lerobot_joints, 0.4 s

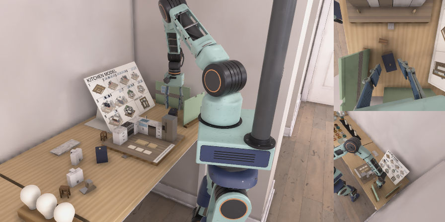R joints 46 52 -29 93 34 43 5, 250 -489 89, 1 0 -100, 99 -10 1, 60. Torso joints 454. Base. Camera 92 839 662, 13 -90 -41, -99 -15 1
{"j1.pos": 45.8, "j2.pos": 52.4, "j3.pos": -28.6, "j4.pos": 93.3, "j5.pos": 34.2, "j6.pos": 43.2, "j7.pos": 5.4, "grip.pos": 43, "t1.pos": 454.0, "forward.pos": 0.0, "left.pos": 0.0, "turn_left.pos": 0.0}

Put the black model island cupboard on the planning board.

{"j1.pos": 45.7, "j2.pos": 54.0, "j3.pos": -28.2, "j4.pos": 92.9, "j5.pos": 34.6, "j6.pos": 41.9, "j7.pos": 5.6, "grip.pos": 43, "t1.pos": 454.0, "forward.pos": 0.0, "left.pos": 0.0, "turn_left.pos": 0.0}
